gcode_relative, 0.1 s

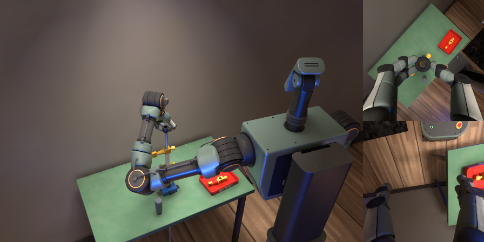R 401 -201 154, 0 0 -100, 0 100 0, 126, tips 0 -75 146, 12 74 147, -12 74 147. L 472 340 435, 31 -27 -91, -68 -73 -1, 22, tips 0 20 144, 12 -19 146, -12 -19 146. Base. Camera -681 652 1422, 74 -25 -62, -32 -95 0

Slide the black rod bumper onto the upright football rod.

T2 G91 G1 X0.0 Y-0.7 Z-2.6 A0.5 B-0.5 C0.0 S7.4
